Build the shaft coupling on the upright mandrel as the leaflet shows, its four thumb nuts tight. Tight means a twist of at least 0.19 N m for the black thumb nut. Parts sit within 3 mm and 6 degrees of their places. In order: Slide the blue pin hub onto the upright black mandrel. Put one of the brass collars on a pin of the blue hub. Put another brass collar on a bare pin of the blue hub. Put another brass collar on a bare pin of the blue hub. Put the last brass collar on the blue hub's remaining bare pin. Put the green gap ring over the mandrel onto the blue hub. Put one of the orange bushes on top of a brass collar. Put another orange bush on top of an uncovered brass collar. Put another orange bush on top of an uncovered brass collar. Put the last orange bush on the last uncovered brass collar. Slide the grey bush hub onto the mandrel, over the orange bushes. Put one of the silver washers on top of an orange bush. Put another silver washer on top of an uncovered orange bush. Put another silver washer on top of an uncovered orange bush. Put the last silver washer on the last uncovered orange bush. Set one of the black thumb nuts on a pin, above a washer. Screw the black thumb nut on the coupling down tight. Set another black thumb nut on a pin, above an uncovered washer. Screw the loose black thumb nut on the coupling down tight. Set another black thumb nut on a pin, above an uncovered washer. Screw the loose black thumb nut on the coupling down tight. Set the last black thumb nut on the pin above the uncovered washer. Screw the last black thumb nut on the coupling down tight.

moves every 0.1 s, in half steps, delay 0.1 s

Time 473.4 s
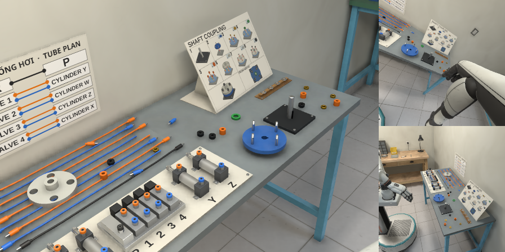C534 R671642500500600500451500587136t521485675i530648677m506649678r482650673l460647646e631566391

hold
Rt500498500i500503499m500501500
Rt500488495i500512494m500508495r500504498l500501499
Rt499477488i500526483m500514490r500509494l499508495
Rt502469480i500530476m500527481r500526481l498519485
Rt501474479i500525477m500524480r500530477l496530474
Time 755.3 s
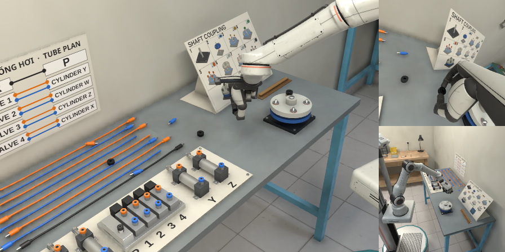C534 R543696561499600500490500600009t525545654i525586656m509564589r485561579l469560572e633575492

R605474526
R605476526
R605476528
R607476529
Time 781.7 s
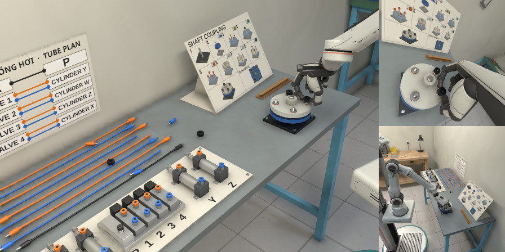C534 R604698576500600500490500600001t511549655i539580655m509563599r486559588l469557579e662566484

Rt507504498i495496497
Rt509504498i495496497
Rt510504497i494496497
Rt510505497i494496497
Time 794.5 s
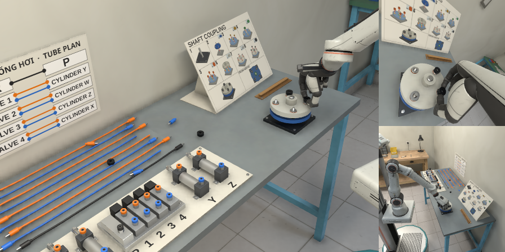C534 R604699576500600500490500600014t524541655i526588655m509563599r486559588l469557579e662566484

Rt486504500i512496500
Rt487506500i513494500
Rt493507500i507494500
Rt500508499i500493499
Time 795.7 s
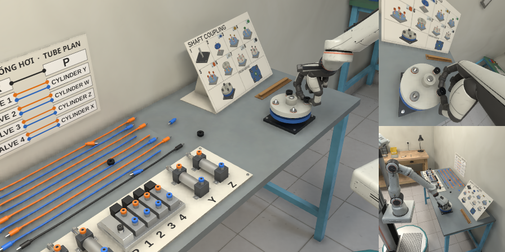C534 R604698577500600500490500600005t514547655i535582656m509563599r486559588l469557579e662566484

Rt510506497i495495497
Ri496495497
Rt507508497
Rt502498500i498503500
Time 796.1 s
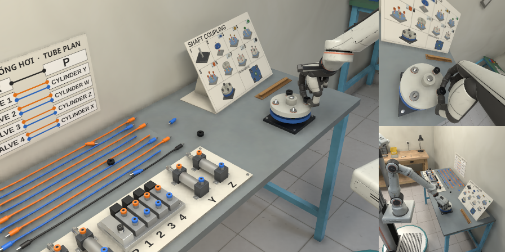C534 R604699576500600500490500600009t522544655i527585656m509563599r486559588l469557579e662566484

Rt501496500i499505500
Rt499496500i501505500
Rt494498500i506502500
Rt489502500i512498500
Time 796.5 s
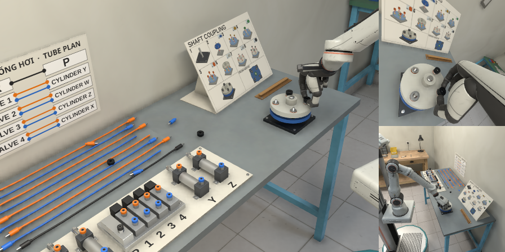C534 R604698576500600500490500600015t523540655i526590656m509563599r486559588l469557579e662566484

Rt486505500i513495500
Rt490507499i509494499
Rt497507499i502493499
Rt504509498i497492498
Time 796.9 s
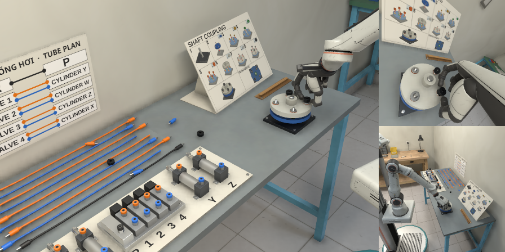C534 R604698576500600500490500600009t509544655i540585655m509563599r486559588l469557579e662566484

Rt507509499i495491498
Rt507506499i496494498
Ri496495498
Rt507504498i495496497
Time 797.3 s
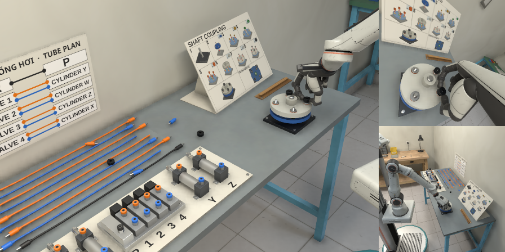C534 R604698576500600500490500600001t511549655i538580655m509563599r486559588l469557579e662566484

Rt508504498i494496497
Rt509504498i494496497
Rt510505497i494496497
Rt510506497i495495497
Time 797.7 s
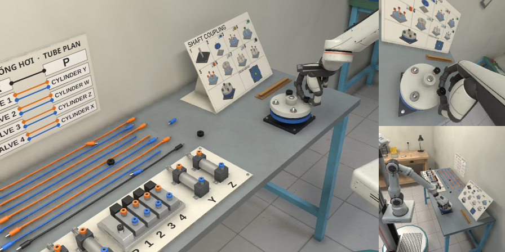C534 R604698577500600500490500600006t516546655i532583656m509563599r486559588l469557579e662566484

Rt509506497i495495497
Rt507507497
Rt503499500i498501500
R498500499t501496500i499504500
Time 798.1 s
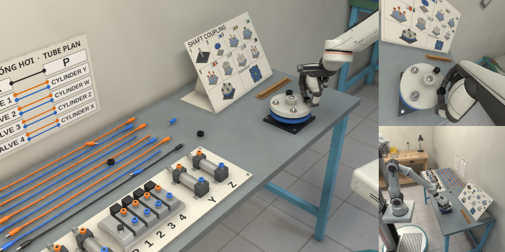C534 R604699576500600500490500600009t523544655i526585656m509563599r486559588l469557579e662566484

Rt500496500i500505500
Rt496497499i504503499
Rt491501500i510500500
Rt486504500i513496500
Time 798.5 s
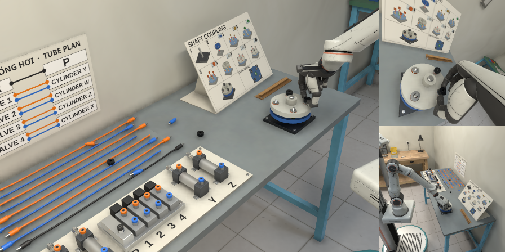C534 R604699576500600500490500600015t523540655i526590656m509563599r486559588l469557579e661566484

Rt488506500i512494500
Rt494507499i505493499
Rt502508499i499492499
Rt506509498i495491497
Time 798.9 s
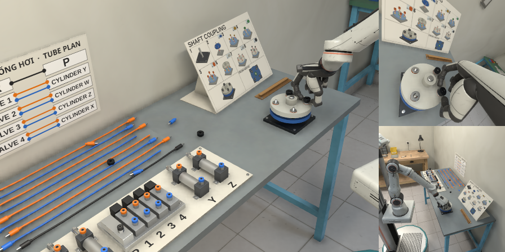C534 R604699576500600500490500600007t508545655i541584655m509563599r486559588l469557579e661566484

Rt507507499i495493498
hold
Rt507505498i495496497
Rt508504498i495496497
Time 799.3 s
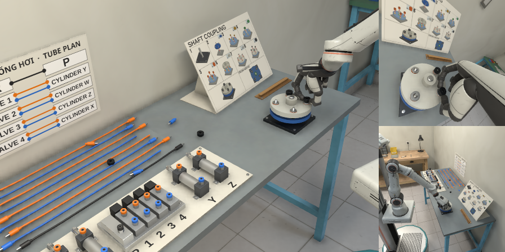C534 R604699576500600500490500600002t511549655i538580656m509563599r486559588l469557579e662566484

Rt509504498i494496497
Rt510505497i494496497
Rt511505497i494496497
Rt510506497i494495497
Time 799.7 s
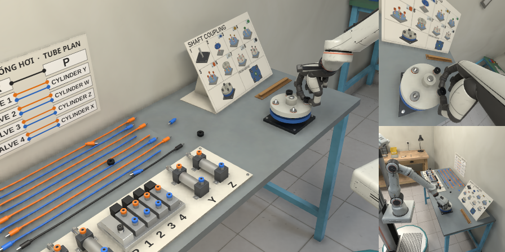C534 R604699576500600500490500600007t517545655i532584656m509563599r486559588l469557579e662566484

Rt508507497
Rt503500500i497501500
Rt502497500i499503500
Rt501496500i500505500
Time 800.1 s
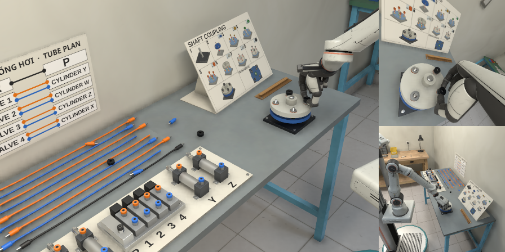C534 R604699576500600500490500600010t523543655i526585656m509563599r486559588l469557579e662566484

Rt498497499i502503499
Rt492499499i507501499
Rt487503500i512497500
Rt487506500i513495500
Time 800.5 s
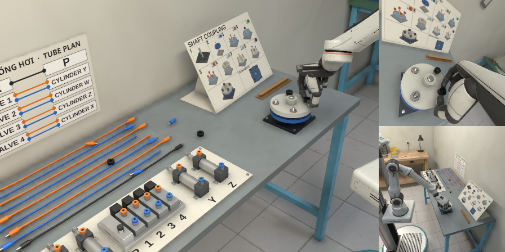C534 R604699576500600500490500600015t519540655i530589655m509563599r486559588l469557579e661566484

Rt491507500i508494500
Rt499507499i501493499
Rt504508498i496492498
Rt506509498i494491497
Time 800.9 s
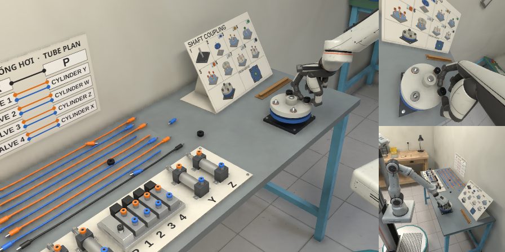C534 R604699576500600500490500600003t509548654i540582655m509563599r486559588l469557579e661566484

Rt507506499i496494498
Rt507505499i496495498
Rt508504498i496496497
Rt509504497i495496497
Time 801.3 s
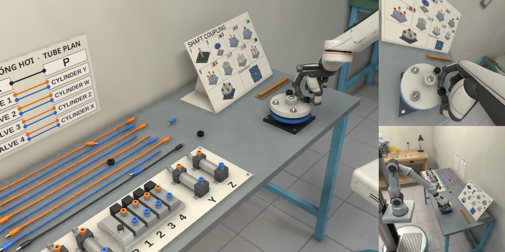C534 R604699576500600500490500600002t512548655i537581655m509563599r486559588l469557579e662566484

Rt510504497i494496497
Rt510505497i493496497
Rt510506497i494496497
Rt509507497i495495497
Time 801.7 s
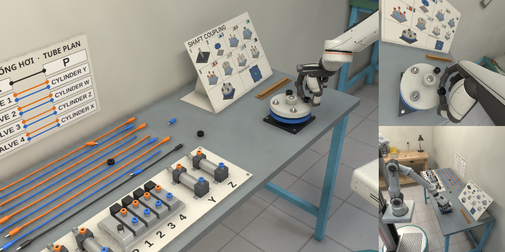C534 R604699576500600500490500600007t517545655i531584656m509563599r486559588l469557579e662566484

hold
Rt503499500i498502500
Rt502496500i500505500
Rt500496500i501505500
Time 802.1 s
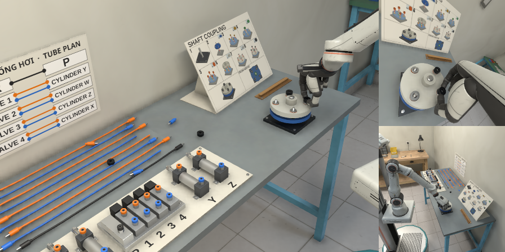C534 R604699576500600500490500600010t523543655i525585655m509563599r486559588l469557579e662566484

R500500500t495498500i505502500
Rt489501500i510498500
Rt486505500i513495500
Rt489507500i510494500
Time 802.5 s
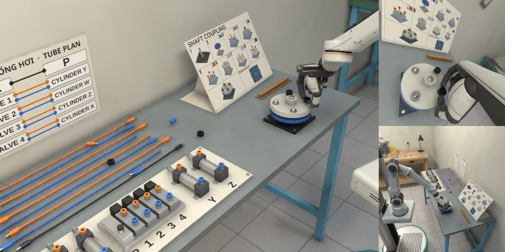C534 R604699576500600500490500600014t516541655i533589656m509563599r486559588l469557579e661566484

Rt495507499i504494499
Rt502508498i498492498
Rt506509498i495491497
Rt507506499
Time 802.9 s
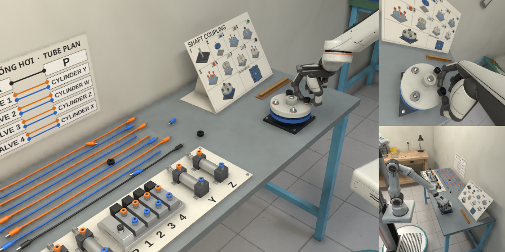C534 R604699576500600500490500600003t509548654i540581655m509563599r486559588l469557579e661566484

Rt507505499i496495498
Rt507504499i495496498
Rt508504498
Rt509504497i494496497
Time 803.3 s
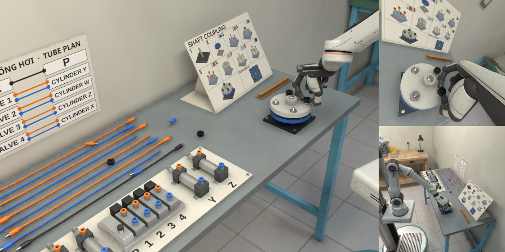C534 R604699576500600500490500600003t512548655i536581656m509563599r486559588l469557579e661566484

Rt510505497i494496497
Rt510505497i494496497
Rt509506497i495495497
Rt508507497
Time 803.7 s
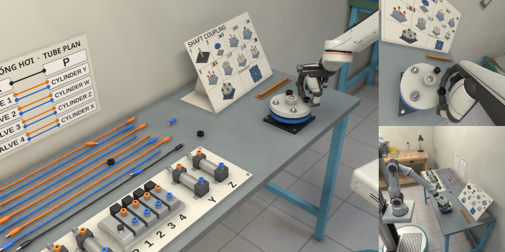C534 R604699576500600500490500600008t520544655i529584656m509563599r486559588l469557579e661566484

Rt504500500i498501500
Rt502497500i499504500
Rt501496500i499505500
Rt497497499i502503499
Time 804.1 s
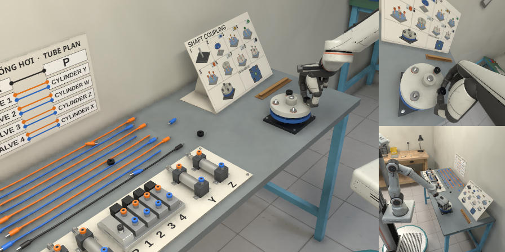C534 R604699576500600500490500600011t524542655i526586656m509563599r486559588l469557579e662566484

Rt491500500i508500500
Rt487504500i513497500
Rt487506500i513494500
Rt493506499i507494499
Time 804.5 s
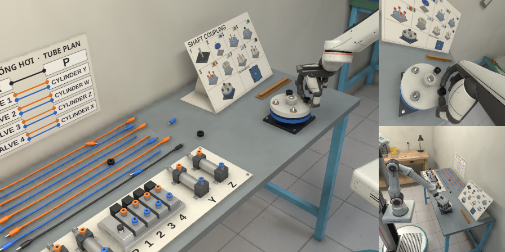C534 R604699576500600500490500600014t516541655i534588656m509563599r486559588l469557579e661566484

Rt500507499i500493499
Rt505509499i495492498
Rt506509499i495492498
Rt506506499i496494498
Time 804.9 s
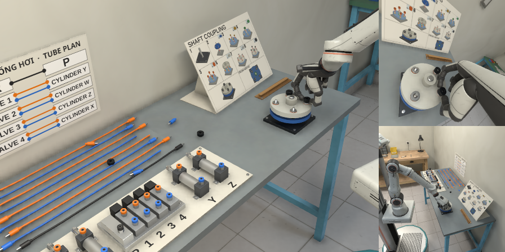C534 R604699576500600500490500600002t510549655i539580655m509563599r486559588l469557579e661566484

Rt507505498i496495497
Rt508504498i495496497
Rt509504498i494496497
Rt510504497i494496497
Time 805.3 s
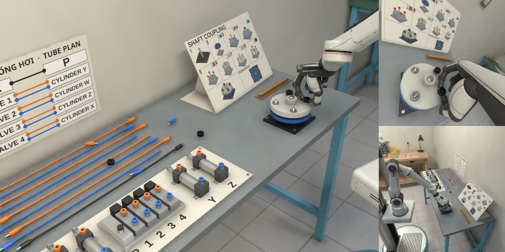C534 R604699576500600500490500600003t512548655i537581656m509563599r486559588l469557579e661566484

Rt511505497i494496497
Rt510506497i494495497
Rt509507497
hold
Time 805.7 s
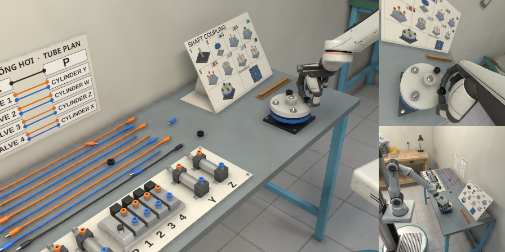C534 R604699577500600500490500600009t520544655i529585656m509563599r486559588l469557579e661566484

Rt502498500i499503500
Rt500496500i499505500
Rt499496500i501505500
Rt494498500i506502500
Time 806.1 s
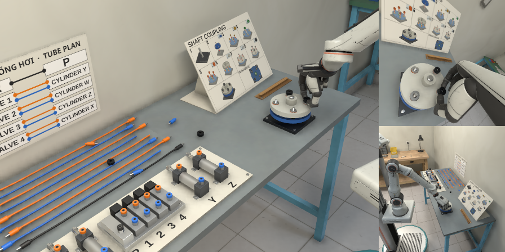C534 R604699576500600500490500600014t524541655i526588656m509563599r486559588l469557579e661566484

Rt488502500i511498500
Rt486505500i513495500
Rt490507499i509494499
Rt497507499i502493499
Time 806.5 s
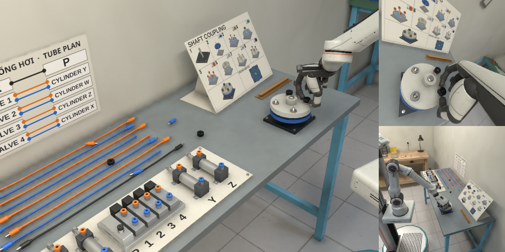C534 R604699576500600500490500600011t511543655i539586656m509563599r486559588l469557579e661566484

Rt504509498i497492498
Rt506509498i495491497
Rt507506499i496494498
Ri496495498
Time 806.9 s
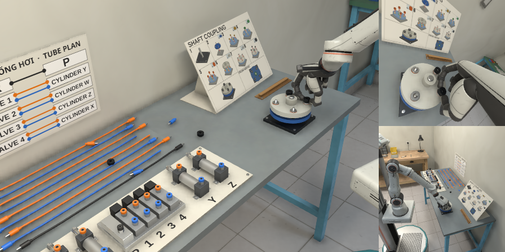C534 R604699576500600500490500600001t510549654i538580655m509563599r486559588l469557579e661566484

Rt507504498i495496497
Rt508504498i494496497
Rt510504497i494496497
Rt510505497i494496497
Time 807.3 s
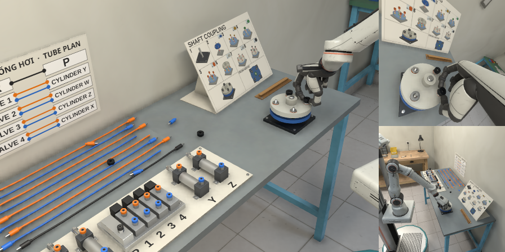C534 R604699576500600500490500600005t514547655i534582656m509563599r486559588l469557579e661566484

Rt510506497i495495497
Rt509507497i495495497
Rt508507497
Rt504499500i498501500
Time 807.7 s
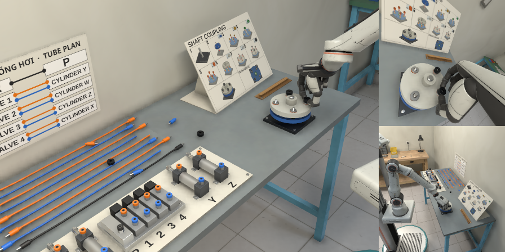C534 R604699576500600500490500600009t521544655i527585656m509563599r486559588l469557579e661566484

Rt502496500i500504500
Rt501496500i501505500
Rt496498500i504503500
Rt490501500i509500500
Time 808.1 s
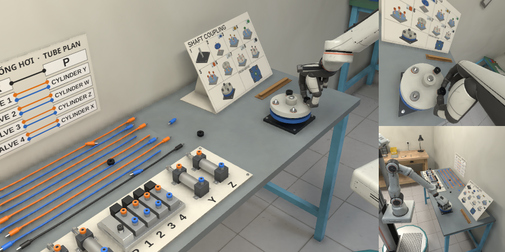C534 R604699576500600500490500600014t524541655i526588656m509563599r486559588l469557579e661566484

Rt486504500i513496500
Rt488506500i512494500
Rt494507499i505493499
Rt501508498i498492498
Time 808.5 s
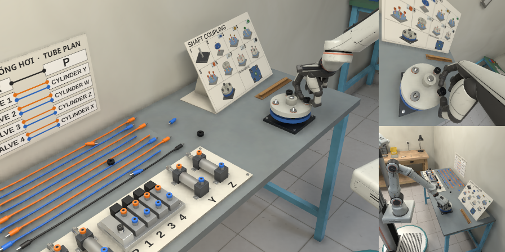C534 R604699576500600500490500600010t510543655i539586656m509563599r486559588l469557579e661566484

Rt506509498i495491497
Rt507507499i495493498
Ri496495498
Rt507505499i495496498
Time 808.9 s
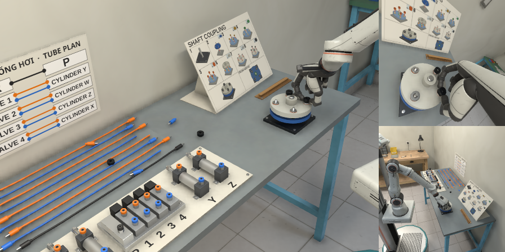C534 R604699576500600500490500600001t511549655i538580655m509563599r486559588l469557579e661566484

Rt508504498i495496497
Rt509504497i494496497
Rt510505497i495496497
Rt510505497i494496497
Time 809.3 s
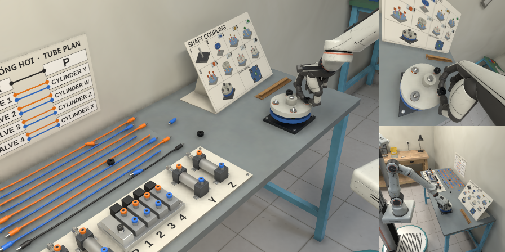C534 R604699576500600500490500600005t514547655i534583656m509563599r486559588l469557579e661566484

Rt509506497i495495497
Rt508507497i496494497
Rt504500500i497501500
Rt502497500i499503500
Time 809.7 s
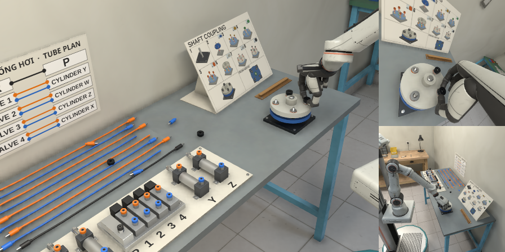C534 R604699576500600500490500600009t522544655i527585656m509563599r486559588l469557579e661566484

Rt501496500i500505500
Rt498497499i502504499
Rt493499500i507501500
Rt487503500i512497500
